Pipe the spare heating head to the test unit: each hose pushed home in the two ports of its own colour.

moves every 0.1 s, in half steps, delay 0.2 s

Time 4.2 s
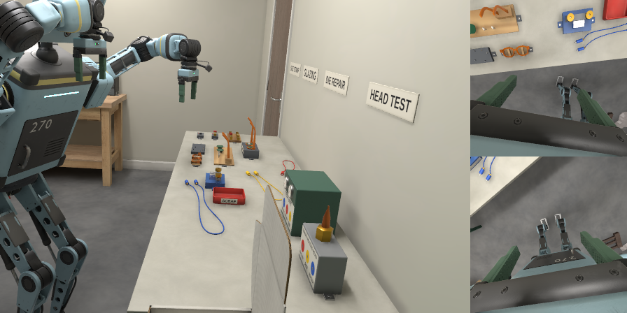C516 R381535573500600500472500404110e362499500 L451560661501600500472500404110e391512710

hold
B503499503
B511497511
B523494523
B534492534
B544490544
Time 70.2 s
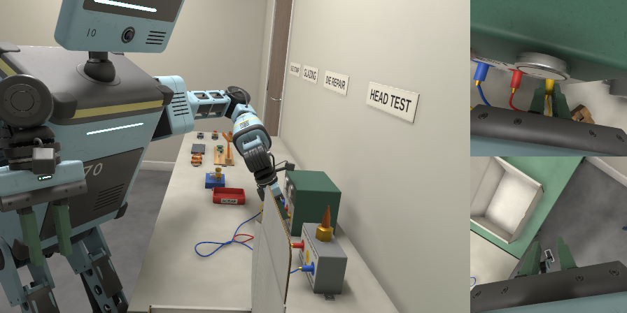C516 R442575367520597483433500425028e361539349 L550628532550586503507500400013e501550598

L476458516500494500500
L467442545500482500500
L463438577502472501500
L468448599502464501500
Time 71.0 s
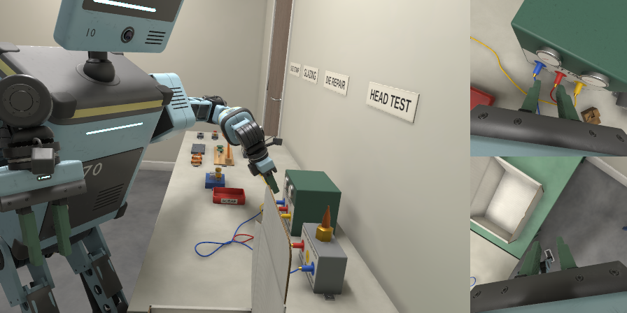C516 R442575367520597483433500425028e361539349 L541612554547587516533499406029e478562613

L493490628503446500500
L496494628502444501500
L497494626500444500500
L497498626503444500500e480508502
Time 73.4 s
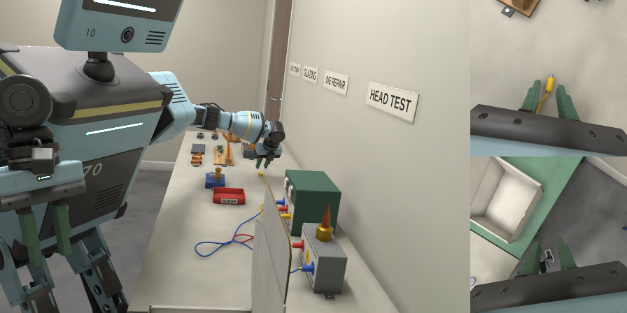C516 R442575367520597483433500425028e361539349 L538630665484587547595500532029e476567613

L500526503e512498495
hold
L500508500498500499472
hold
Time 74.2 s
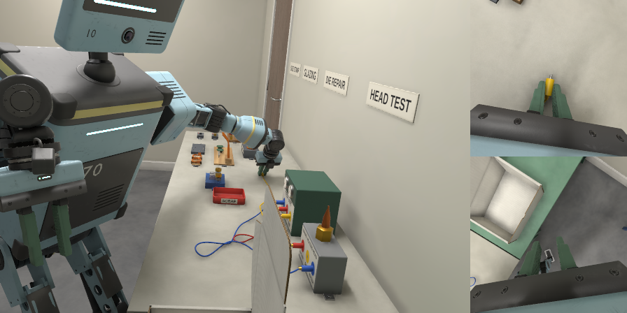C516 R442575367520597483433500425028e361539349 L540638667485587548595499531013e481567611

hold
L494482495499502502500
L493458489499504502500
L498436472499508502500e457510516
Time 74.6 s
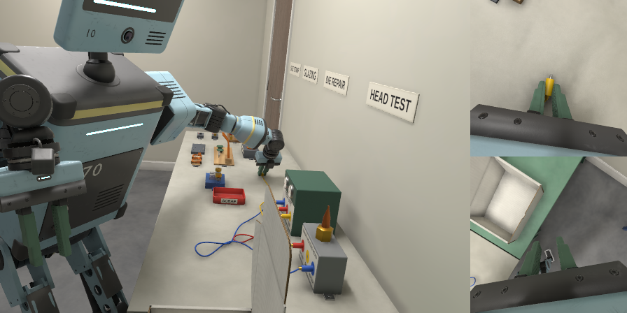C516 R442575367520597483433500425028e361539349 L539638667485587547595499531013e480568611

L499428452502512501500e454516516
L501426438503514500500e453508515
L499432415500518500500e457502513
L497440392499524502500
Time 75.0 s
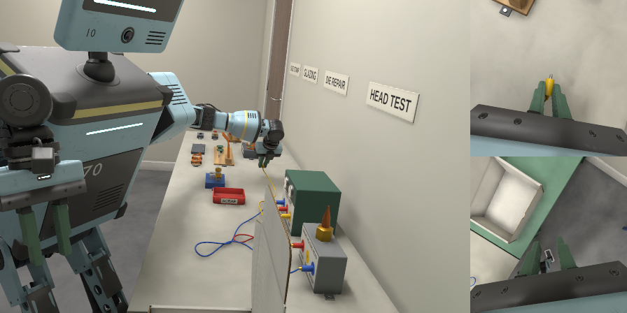C516 R442575367520597483433500425028e361539349 L539625659488587549597500524013e471569615

L498450380500526500500
L499464375500528500500
L500472371499530502500e496498502
L500478371499530502500
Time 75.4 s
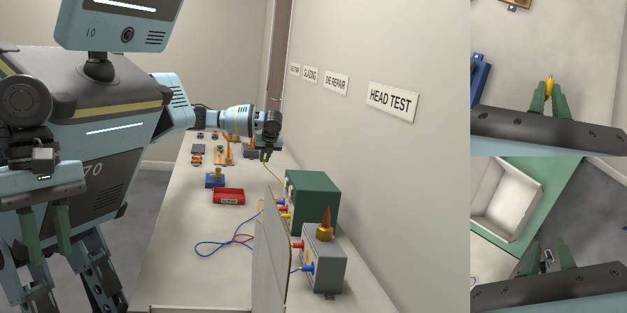C516 R442575367520597483433500425028e361539349 L538613636498586550600499506013e463570617

L498482370499532502500
L500486371499534502500
L500490368499536502500e536482494
L500494368499536502500e548474491
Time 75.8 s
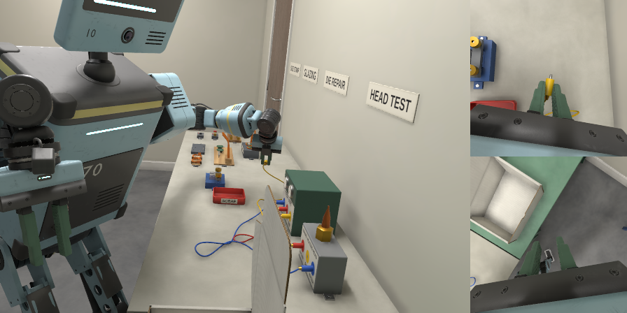C516 R442575367520597483433500425028e361539349 L537608608509586550598500483013e464570617

L500496368499536502500e560466485
L500496368497536500500e568460479
L497500368499536502500e579454470
L498500367499538502500
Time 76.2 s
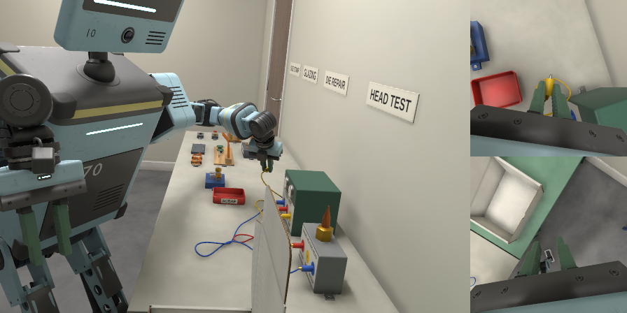C516 R442575367520597483433500425028e361539349 L537606580521586546590500457013e473565615

L500502368499538502500
L500500368497538500500
L500502368497536500500
L500504368500536500500e590434404
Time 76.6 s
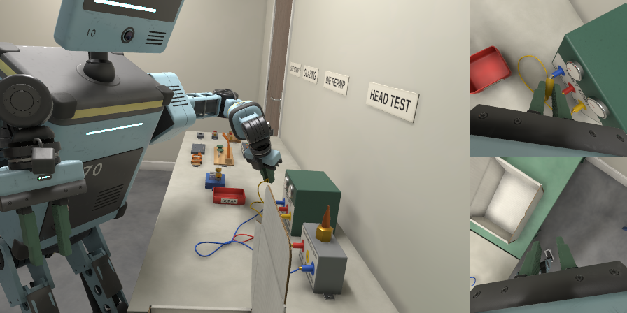C516 R442575367519597483433500425028e361539349 L537606552533586538575500434013e492552606

L501504369500536500500
L501506369499534502500
L501506369497534500500
L501508369497534500500
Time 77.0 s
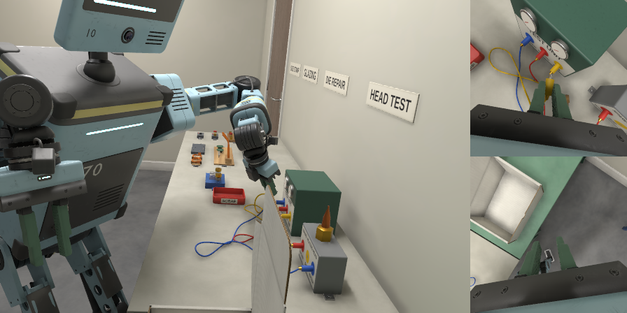C516 R442575367519597483433500425028e361539349 L536607524542586528555500416013e511538585

L503508371499532502500e540496389
L504512372500530500500e533510391
L509520373498528499500
L509526382500526500500
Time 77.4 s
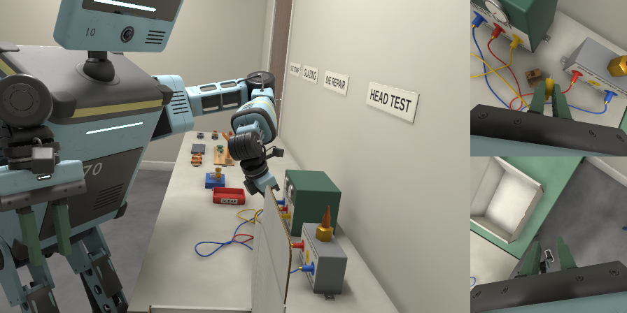C516 R442575367520597483433500425028e361538349 L536609495547587517533501406013e522532560

L512530403498522499500e510522421
L519544435497518500500e510554458
L532564472499514502500e509564489
L541572498500512500500e506544502
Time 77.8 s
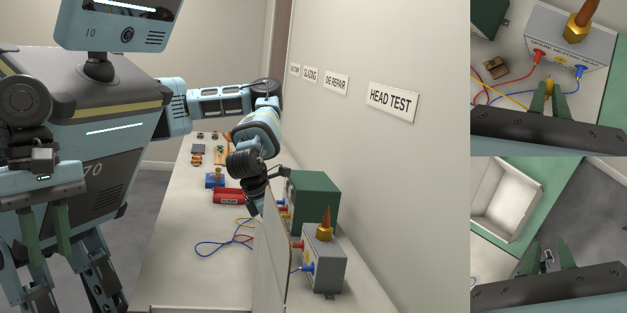C516 R442575367520597483433500425028e361539349 L538615472549587508516500401013e525535538

L546558508500510500500
L540532505498506499500
L523514504
hold
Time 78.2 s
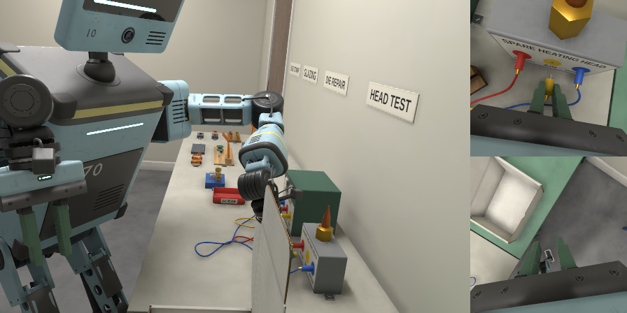C516 R442575367520597483433500425028e361539349 L547628470549587504508500400013e527545537

L502500501
hold
hold
L503498503
L505496504
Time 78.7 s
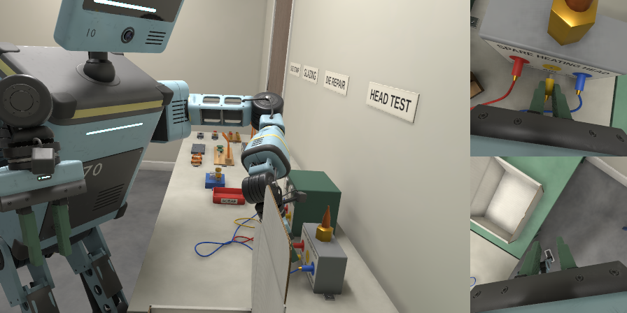C516 R442575367520597483433500425028e361539349 L548629470550587503507500400013e527546537

L506496502
L509498502
L511498502
L514500502
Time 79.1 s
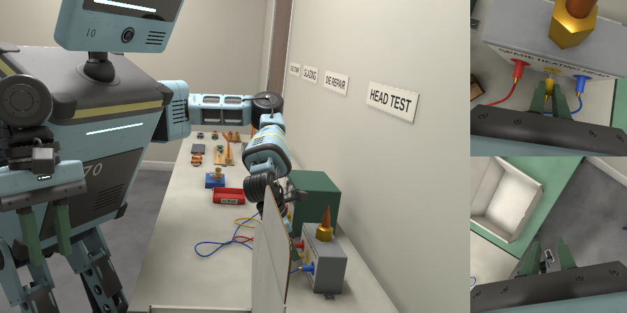C516 R442575367520597483433500425028e361539349 L549628471550587503507500400013e527546538

L517500502
L521500503
L527500502
L534500503
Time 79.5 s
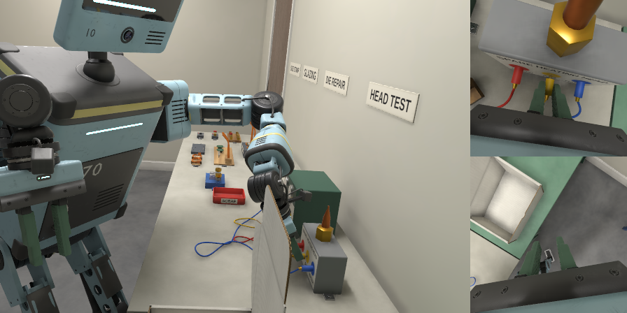C516 R442575367520597483433500425028e361539349 L552628471549587503507500400013e527545538

L539500504
L543502505
L543502505
hold
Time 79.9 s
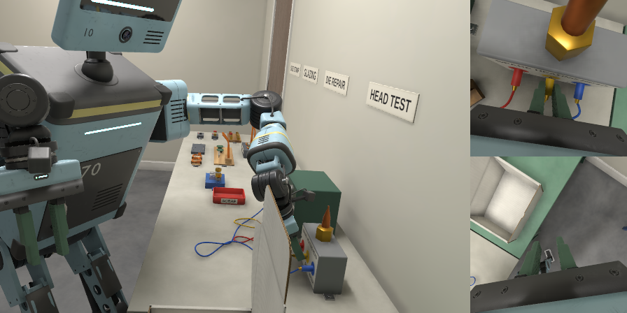C516 R441575367520597483433501425028e361539349 L552628471546589503507500400013e527545539

hold
hold
L524502502
L511502502
L502500501
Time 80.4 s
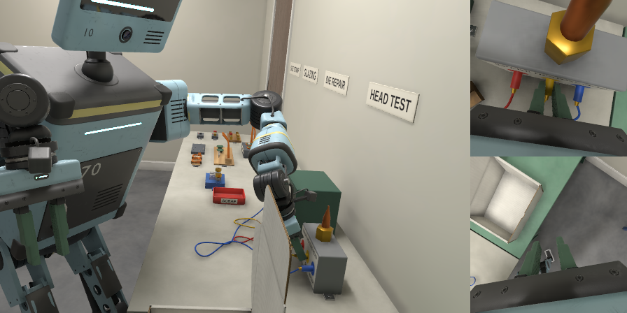C516 R441575367520597483433501425028e361539349 L553628471547588503507500400013e527545539

L494500500
L494500500
hold
hold
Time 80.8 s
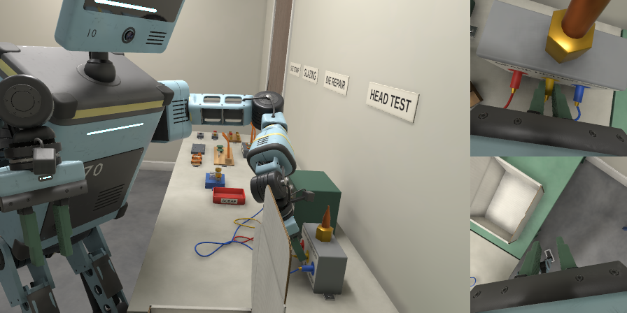C516 R443575367520597483433500425028e362539349 L553628471550587503507499400013e527545539

L497500500502500501515
L499498502
L490482499
L477462496
